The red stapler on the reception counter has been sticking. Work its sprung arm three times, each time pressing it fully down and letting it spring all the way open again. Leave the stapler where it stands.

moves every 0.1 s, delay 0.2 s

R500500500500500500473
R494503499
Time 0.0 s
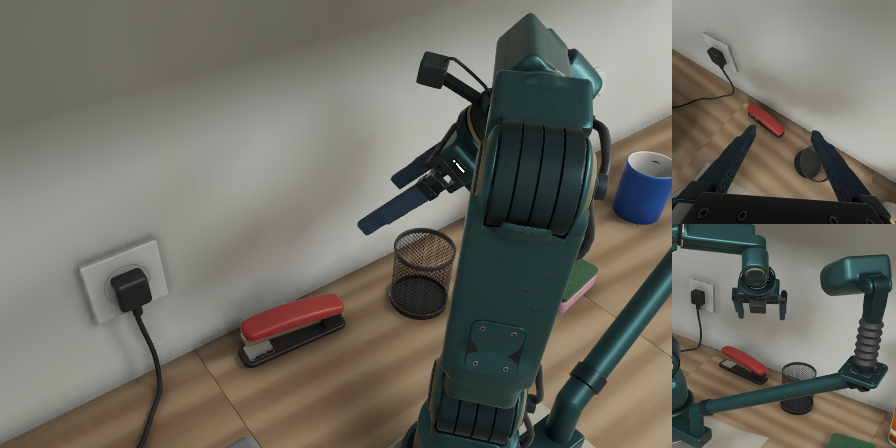C538 R512602390443576532546497589080

R484509497500498501461
R471517495500497502500
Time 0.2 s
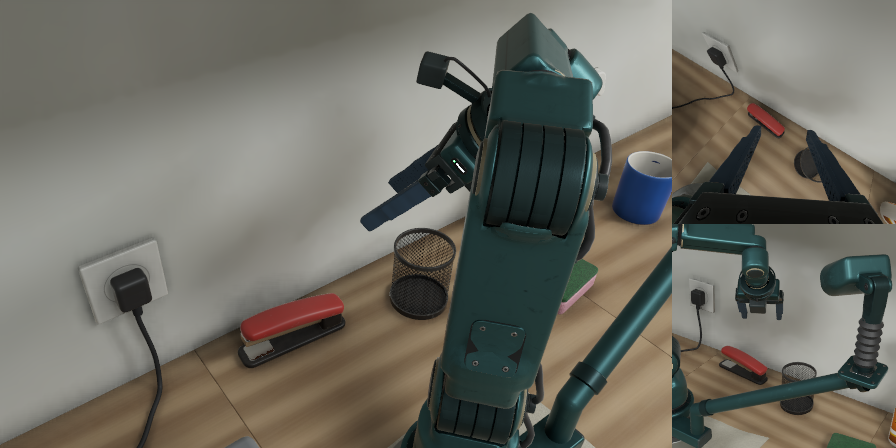C538 R512602390443576532546497589053

R460524492500496502473
R453530491500496502500
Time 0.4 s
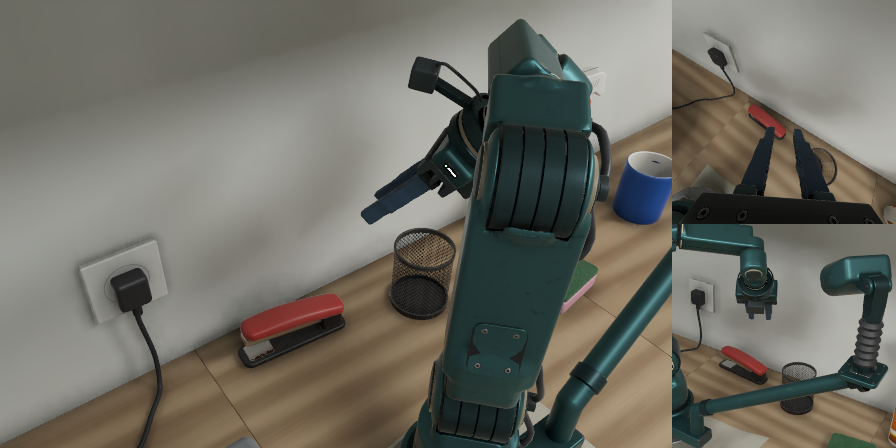C538 R509603390442575531545498589027

R451534490500495503500
R453537491500495503500
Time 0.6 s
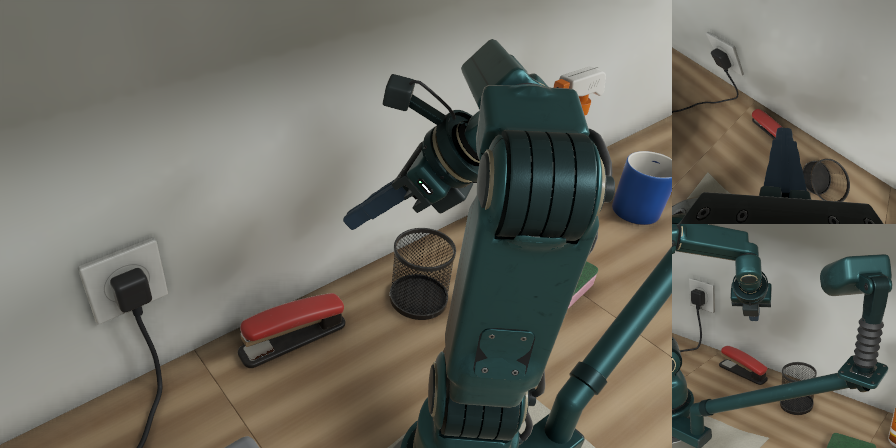C538 R501608388441575530543498590000

R456540491500496503500
R460544492500497502500
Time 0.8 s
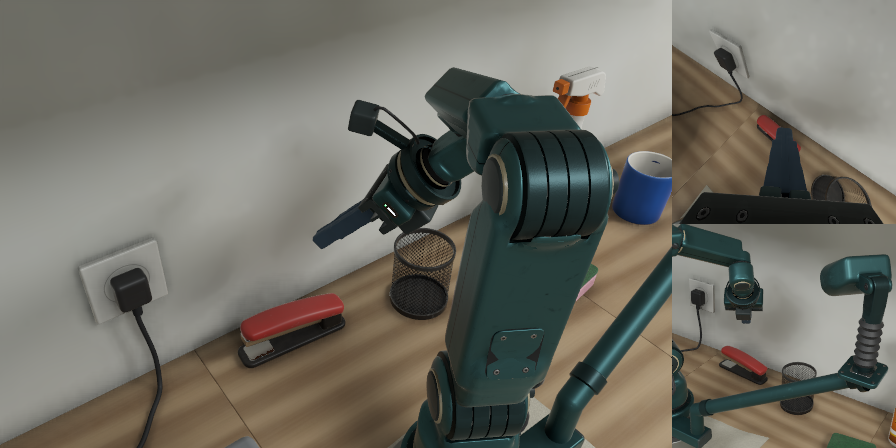C538 R493614387438574528540499592000

R464548493500497502500
R473546495
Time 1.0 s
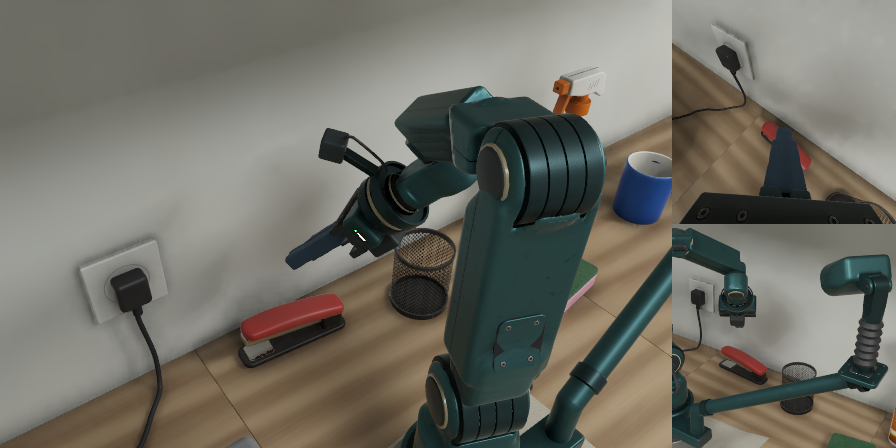C538 R485621385436573526538499593000

R483537496500499500500
R492524498
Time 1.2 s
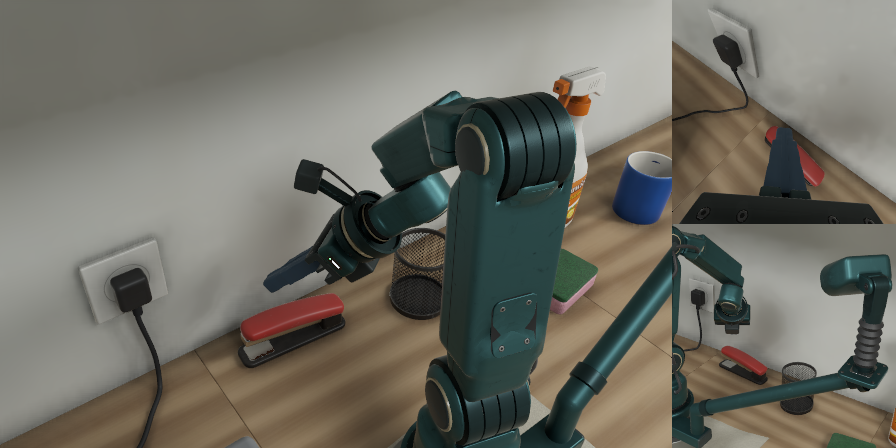C538 R479629384435572525536500593000

R497512499
hold
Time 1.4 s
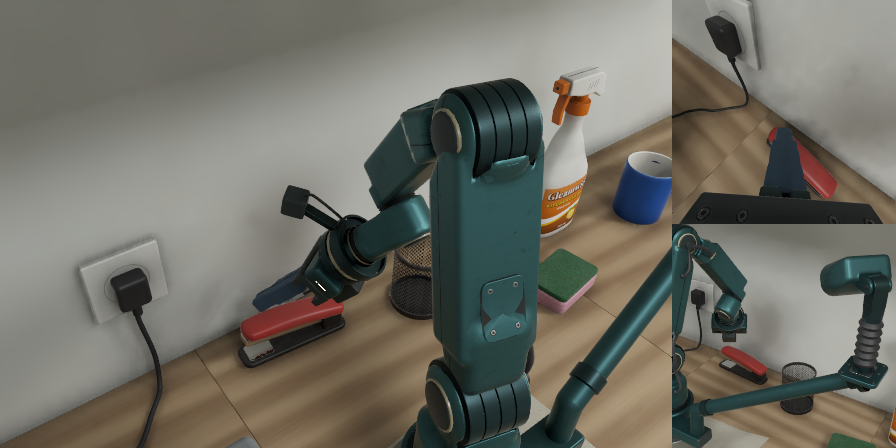C538 R476635384435572525536500593000

hold
hold
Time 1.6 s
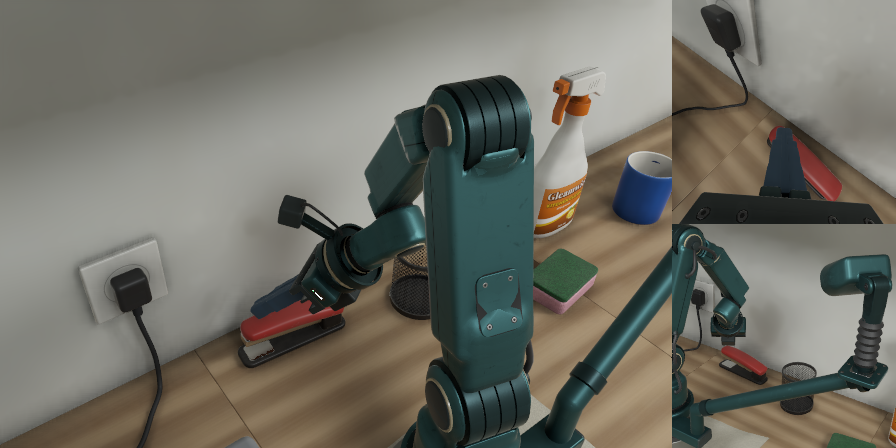C538 R476637383435572525536500593000

R500501501
R499503500
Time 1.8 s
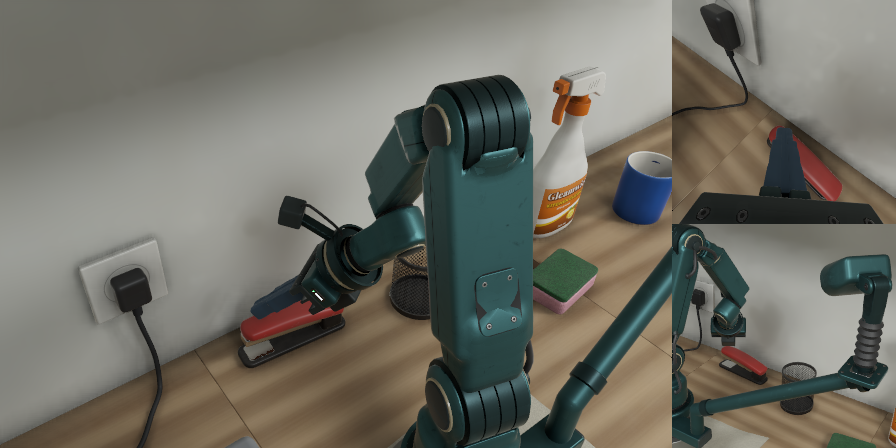C538 R476637383435572525536500593000

R499505500
R499506500
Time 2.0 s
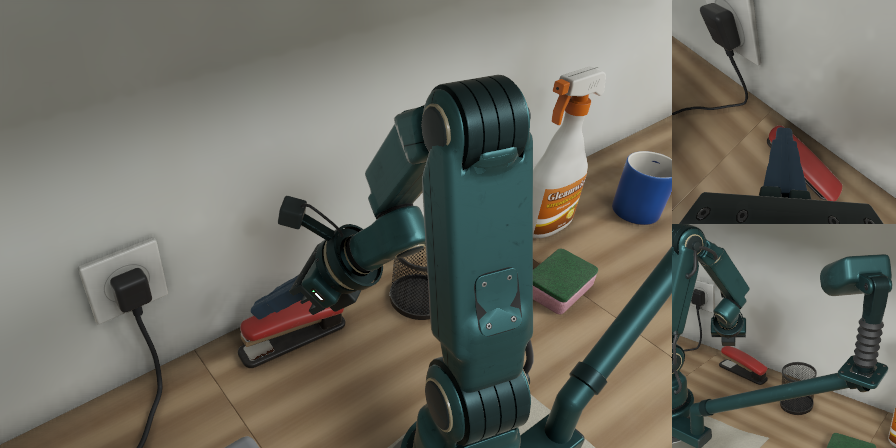C538 R476637384435572525536500593000

R500507500
R500507500
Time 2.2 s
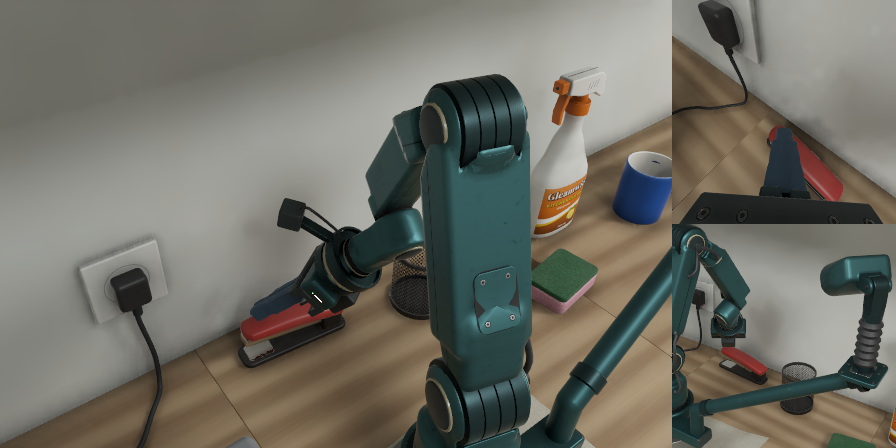C538 R475638384435572525536500593000

R499507499
R499507499
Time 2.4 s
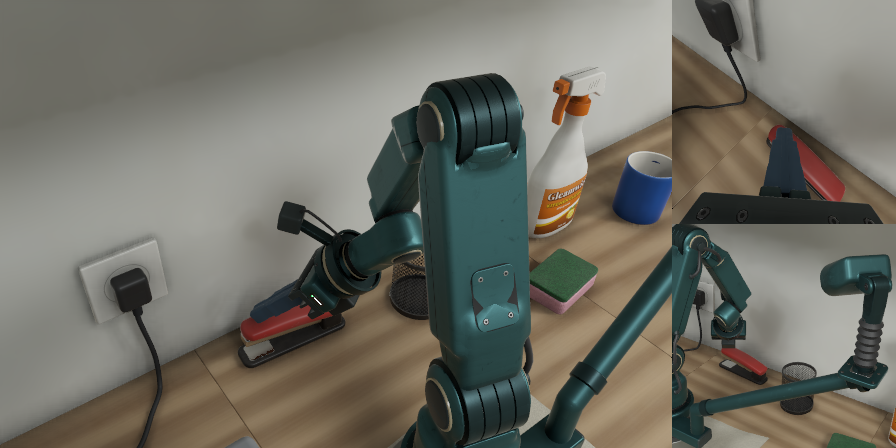C538 R475640384435572525536500593000

R498507499
R499507499
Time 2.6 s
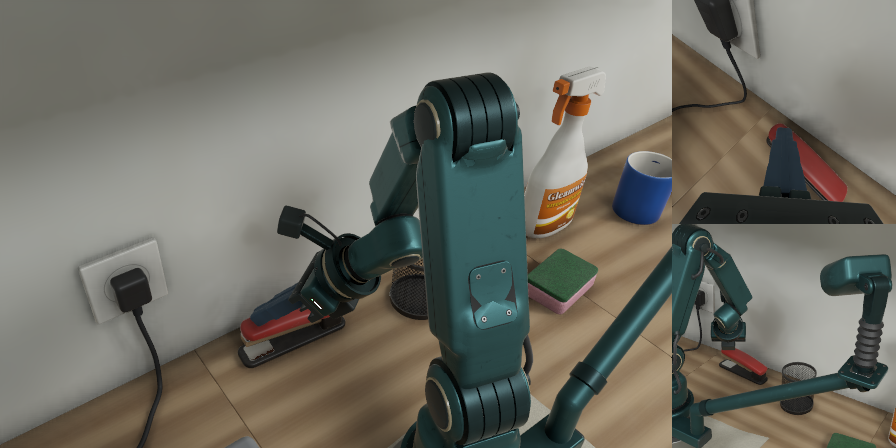C538 R475641384435572525536500593000

R499507499
R498507499
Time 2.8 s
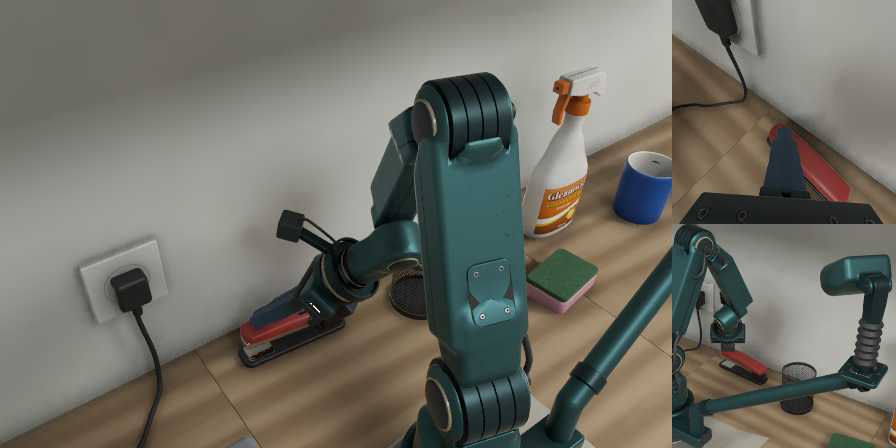C538 R475642383435572525536500593000

R498508499
R498508499
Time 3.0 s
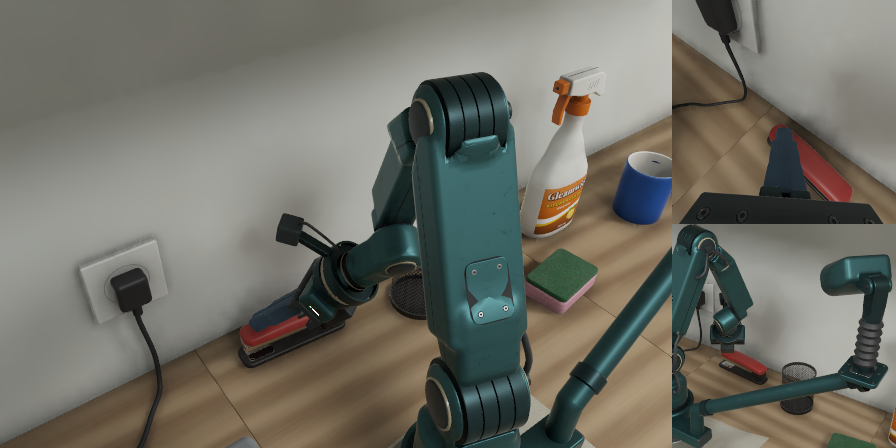C538 R475643383435572525536500593000

R498508499
R498508499
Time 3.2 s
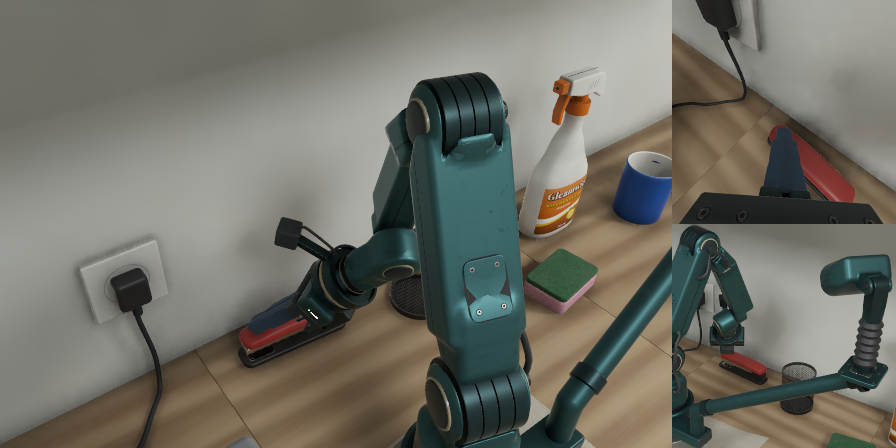C538 R474644383435572525536500593000

R499509498
R501500500500500499500
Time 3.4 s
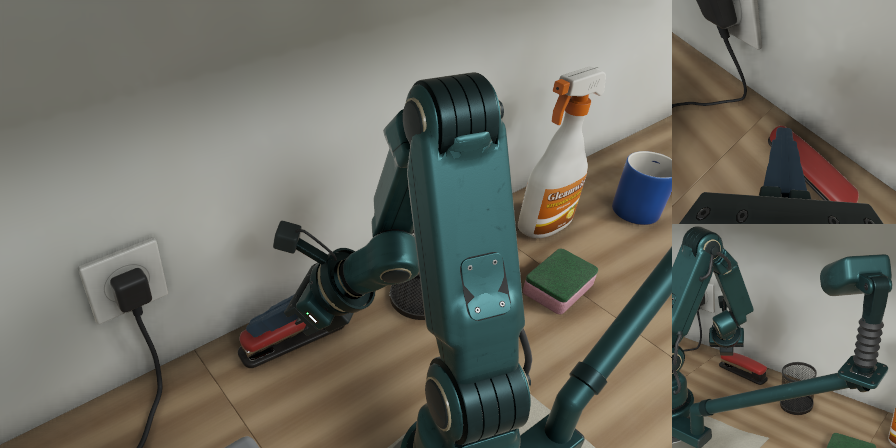C538 R474645383435571525536500593000

R503500501
hold
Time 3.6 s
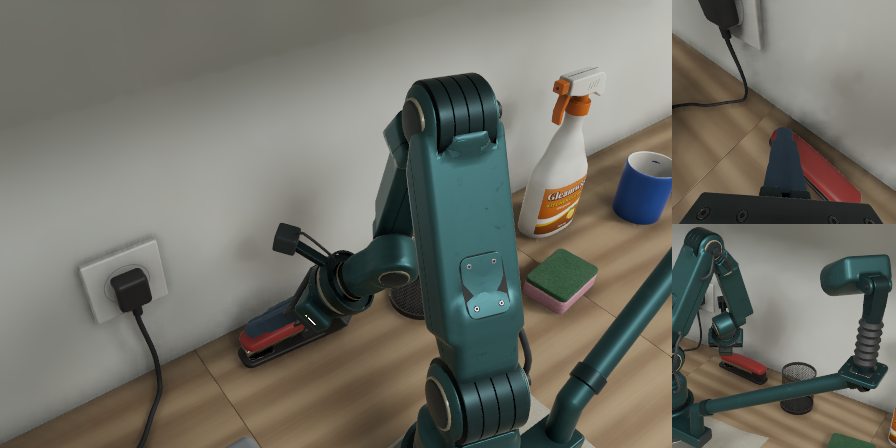C538 R473645382434571525535500594000

hold
hold
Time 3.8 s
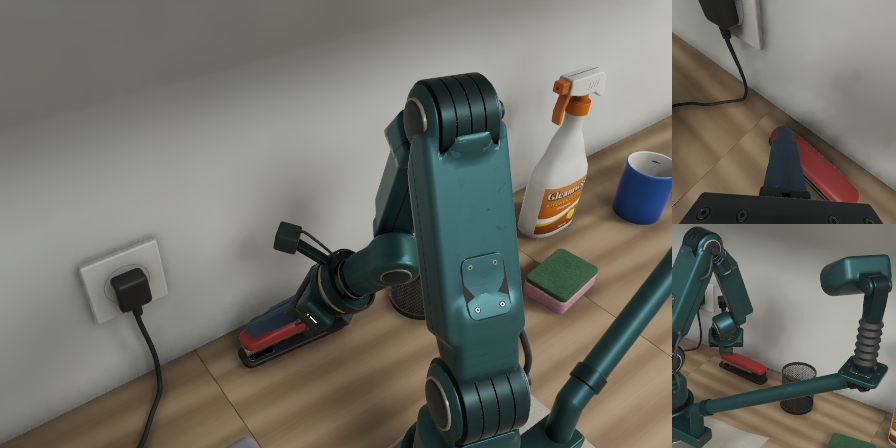C538 R474645383434571525535500594000

hold
R502496501499500499500
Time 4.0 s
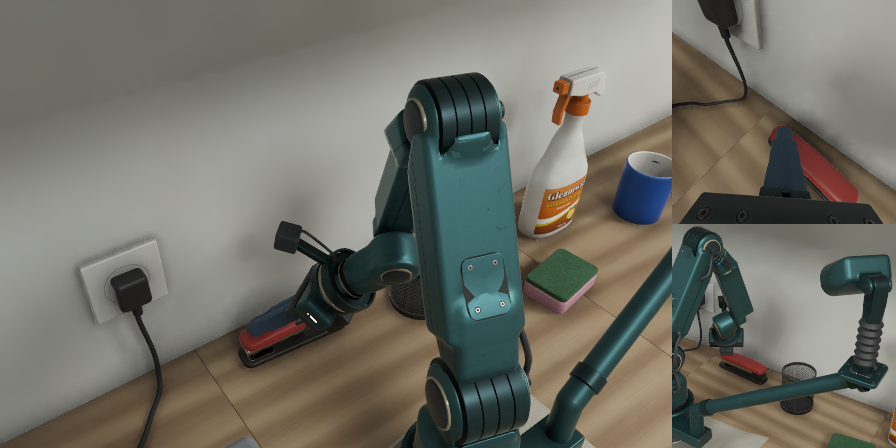C538 R474645383435571525535500593000

R504491502
R505487503
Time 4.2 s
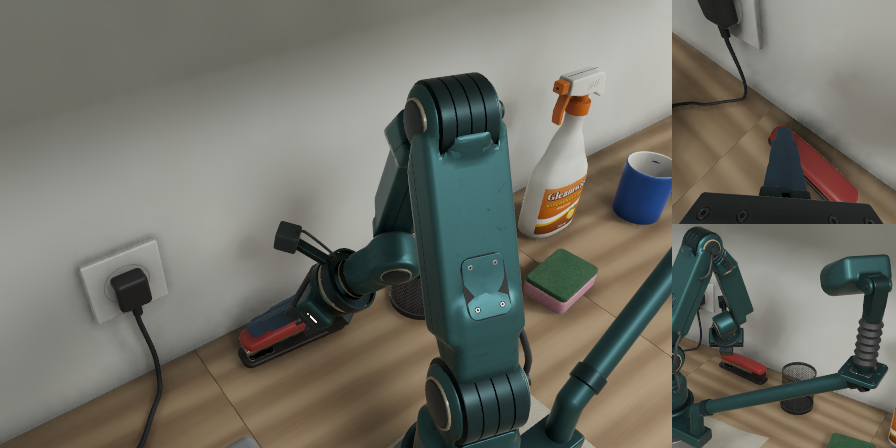C538 R474645383435571525535500593000

R504485503
R504487503
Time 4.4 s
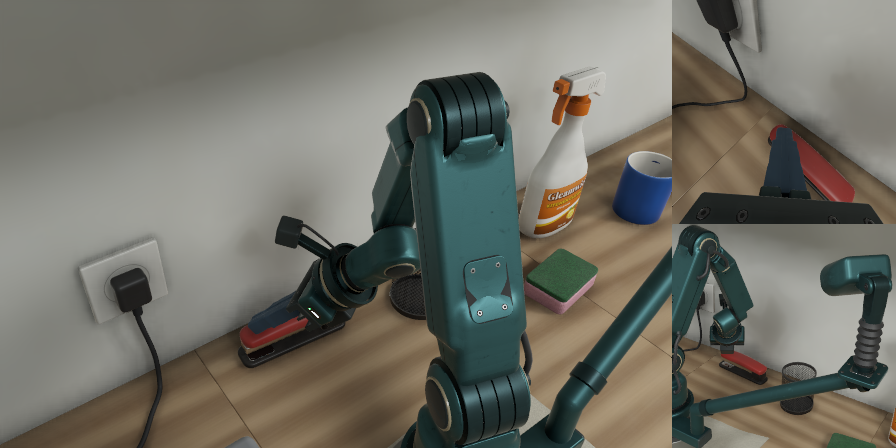C538 R474643383435572525535500594000

hold
R499501500
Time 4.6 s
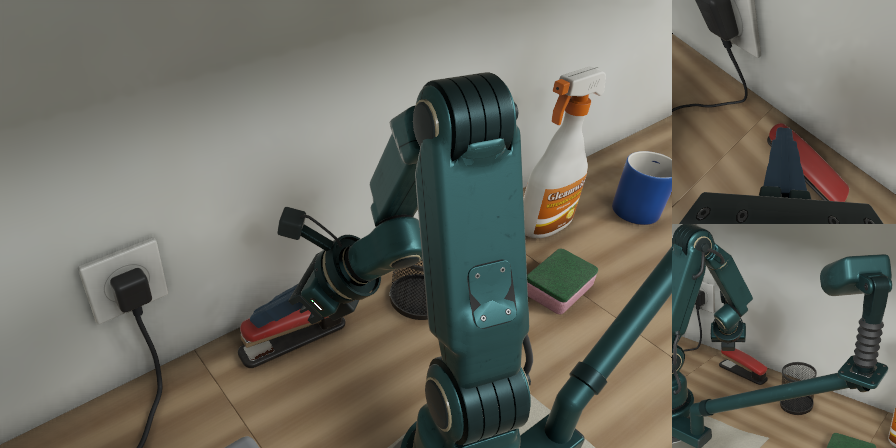C538 R475640383435572524535500594000

R497509498
R496514497
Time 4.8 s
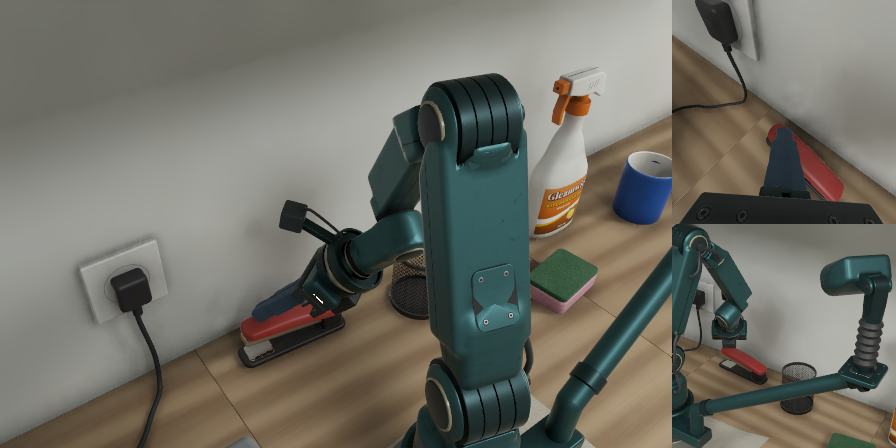C538 R476639384435572524535500593000

R496515498
R497514498
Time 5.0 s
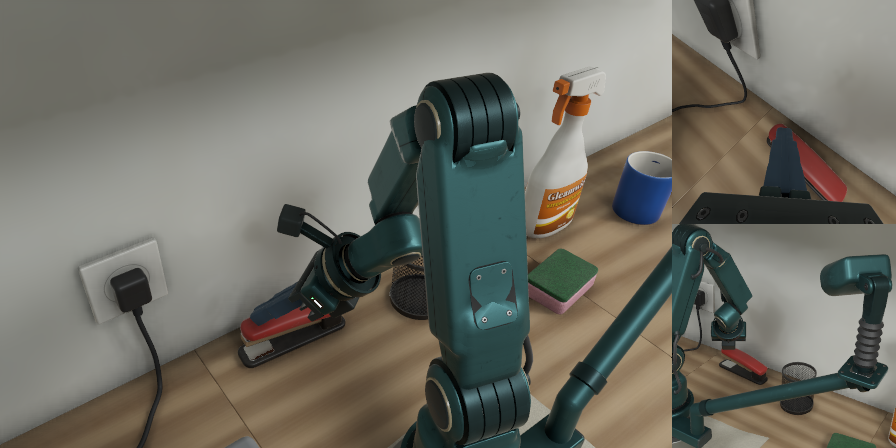C538 R475641383435572525535500593000

R498512499
R499508499
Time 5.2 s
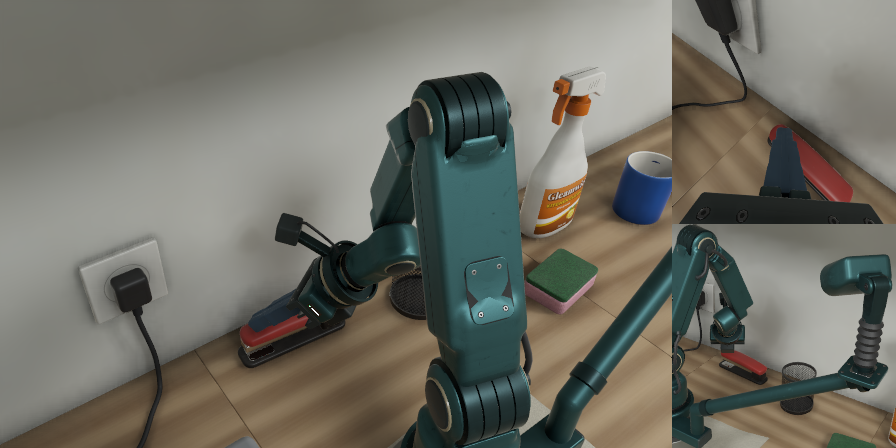C538 R474643383435572525535500593000

R500503500
R503498501
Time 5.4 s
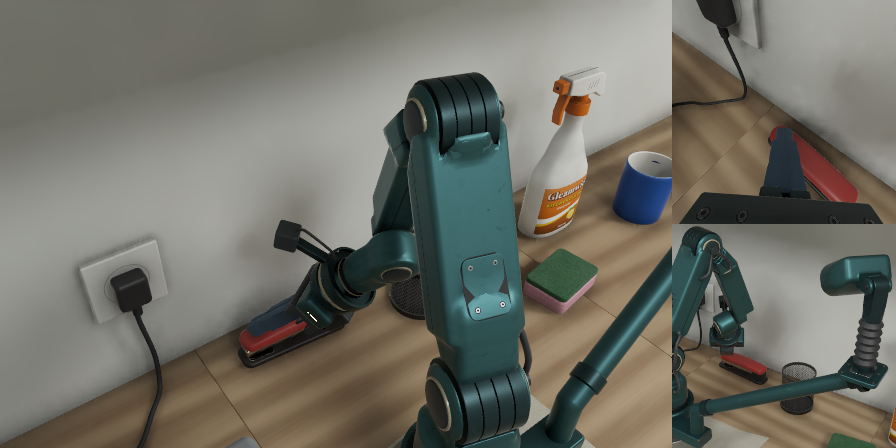C538 R474645383435572525535500594000

R504491502
R504485503
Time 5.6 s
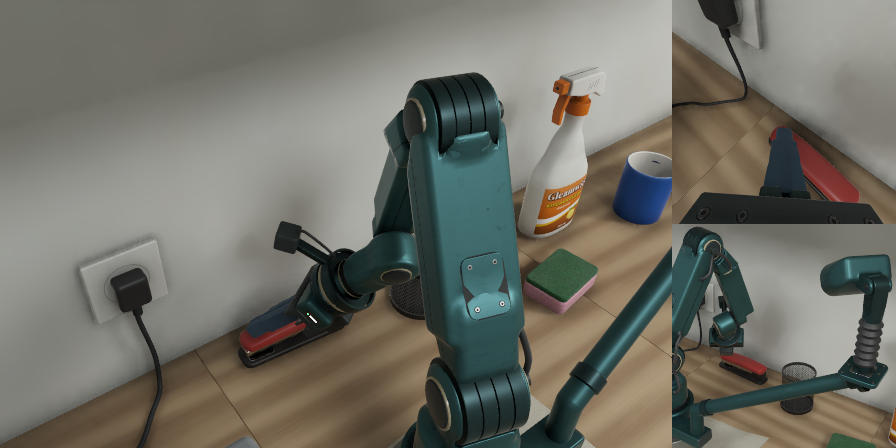C538 R474645383435571525535500594000

R504484503
R504487503
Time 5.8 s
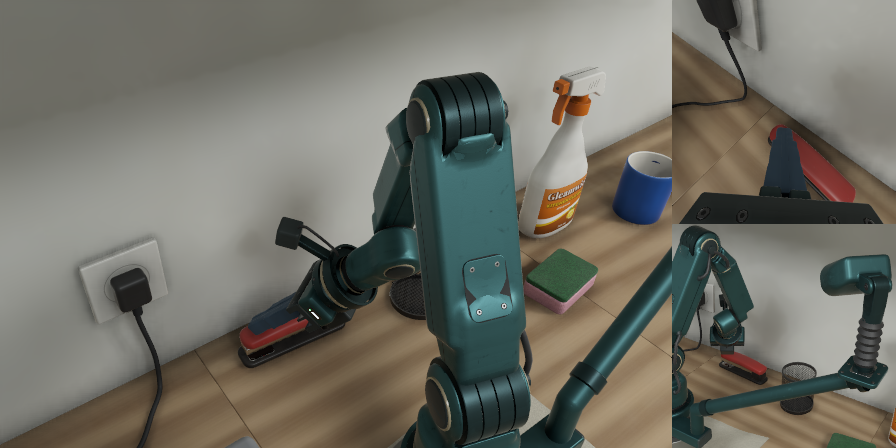C538 R475643383435572525535500594000

R502492502
R500500500
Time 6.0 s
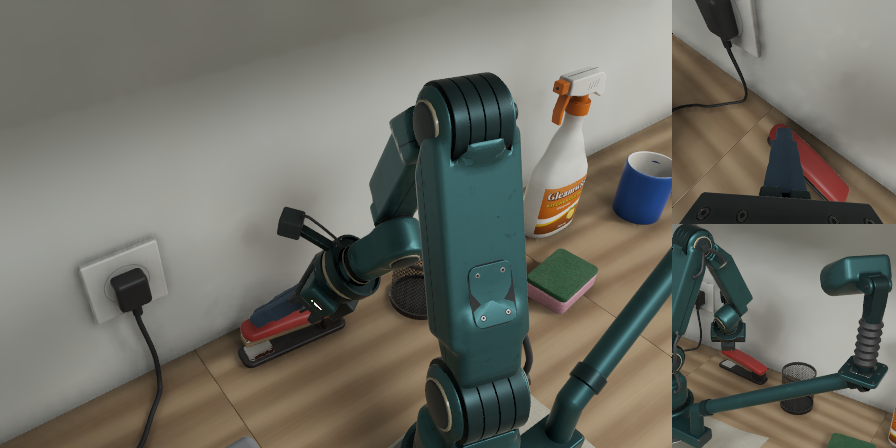C538 R475640383435572524535500594000

R497508498
R496514497
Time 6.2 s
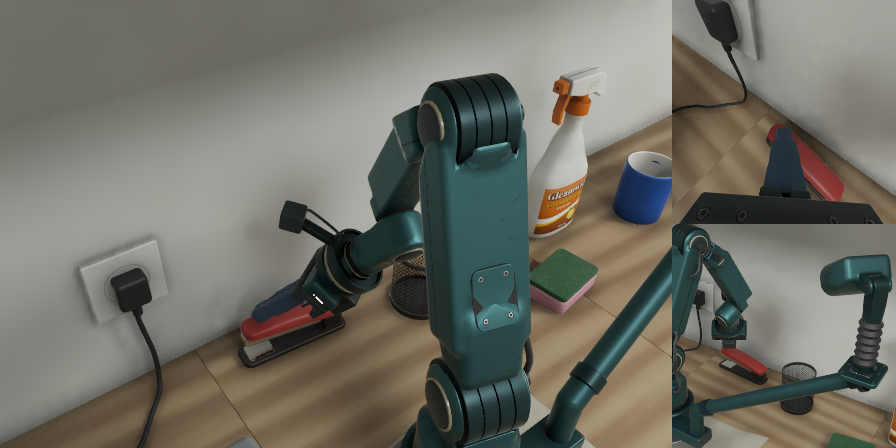C538 R476639384435572524535500593000

R496516498
R497514498
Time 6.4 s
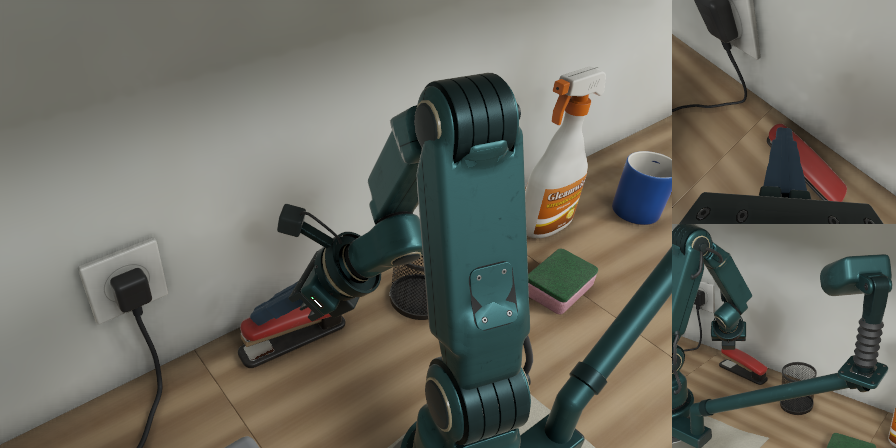C538 R475641383435572525535500593000

R498512499
hold
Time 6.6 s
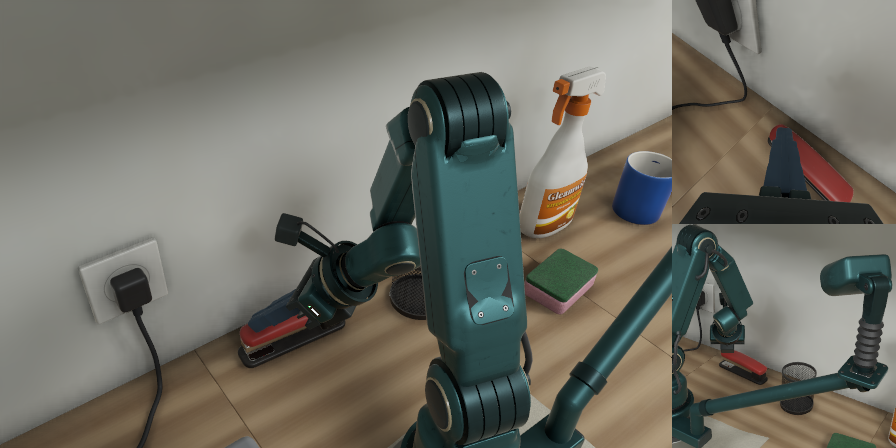C538 R474643383435572525535500594000

hold
hold
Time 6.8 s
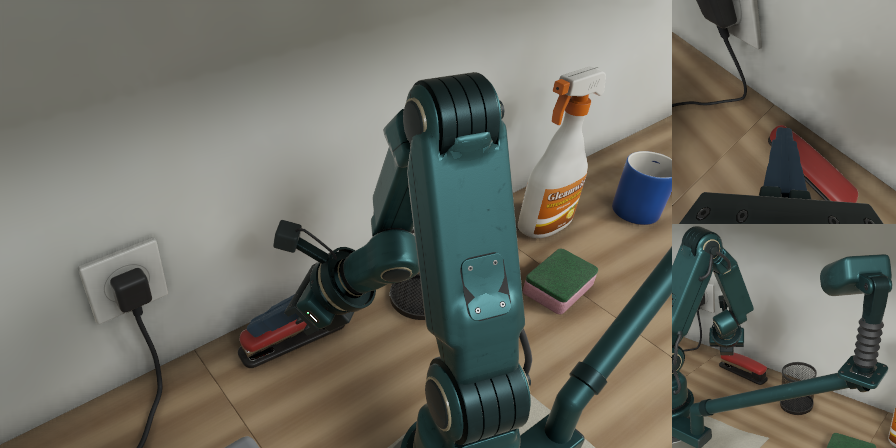C538 R474645383435572525535500594000

hold
R503498501
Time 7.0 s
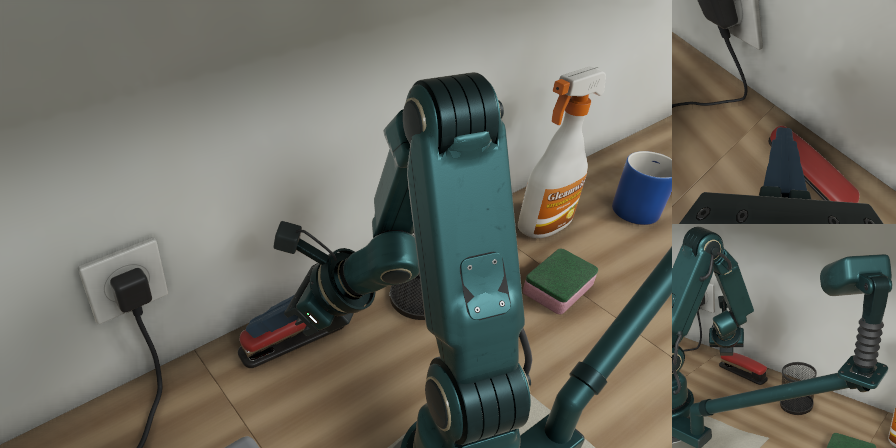C538 R474645383434571525535500594000

R504491502
R505482503
R506476503500501499540
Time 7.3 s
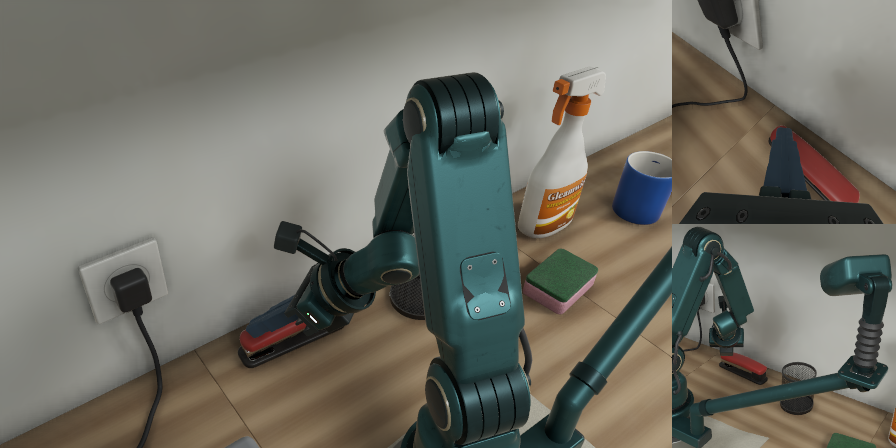C538 R474645383435572525535500594000

R507469502500501500540
R507463500500500500540
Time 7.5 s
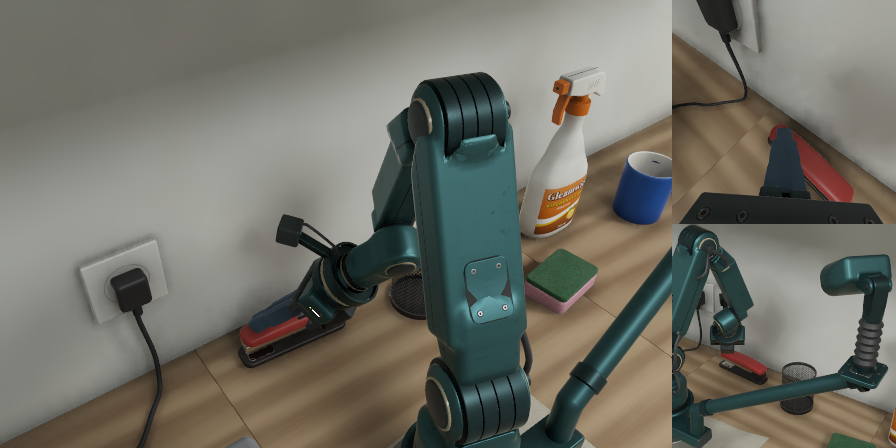C538 R475642383435572524535500594000

R511457497500500500540
R516456495
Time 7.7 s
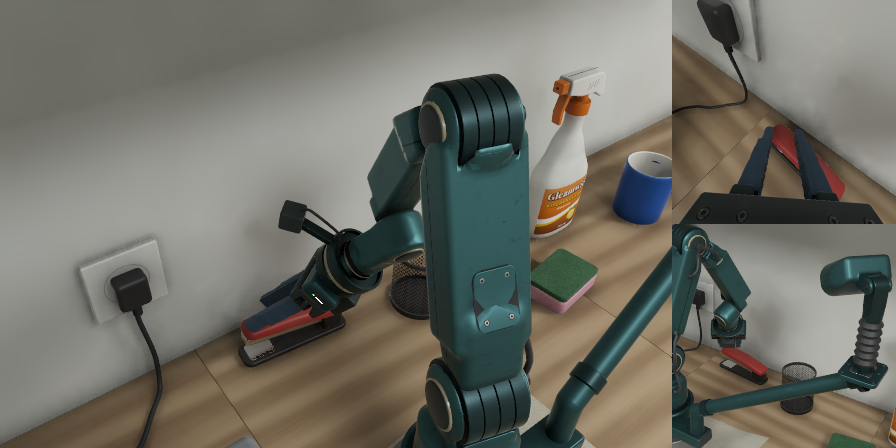C538 R476637383435572525536500593040

R519461494
R519469494
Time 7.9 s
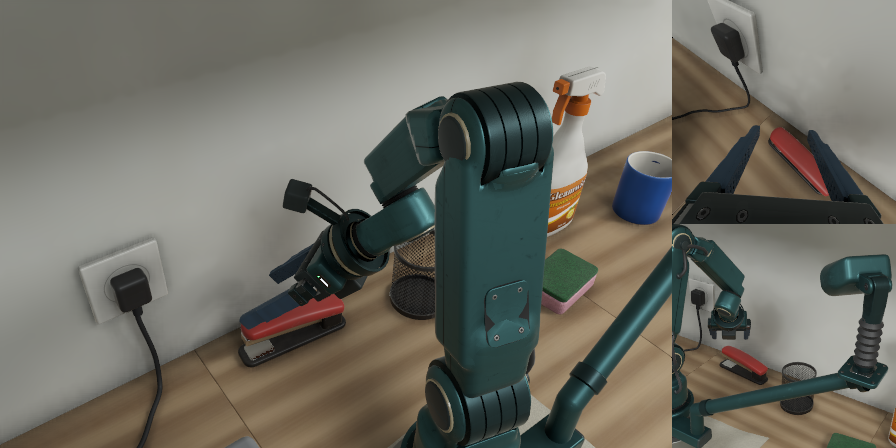C538 R477630383435572524535500594080

R513481495
hold
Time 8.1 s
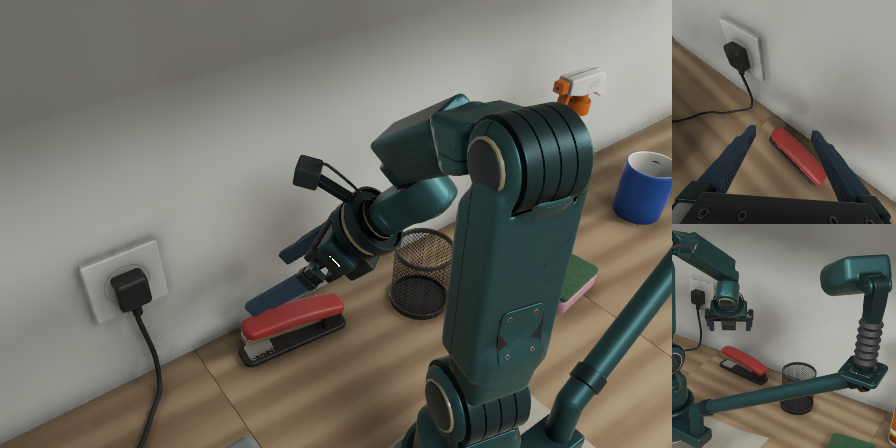C538 R481623382435572525536500593080

R502498499
hold
